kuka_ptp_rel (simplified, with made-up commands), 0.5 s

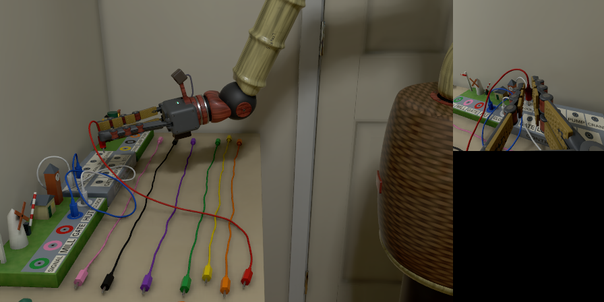R joints 3 12 88 55 144 61 14, 748 106 140, 87 47 -15, 47 -88 1, 13. Torso joints 251. Base. Camera 342 902 433, 19 -91 -36, -98 -20 -1

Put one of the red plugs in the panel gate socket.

PTP_REL {A1 -1.10, A2 11.06, A3 -3.81, A4 -4.58, A5 2.85, A6 3.24, A7 -2.49}
GRIP(0.4)
SET_torso({t1 -1.7})
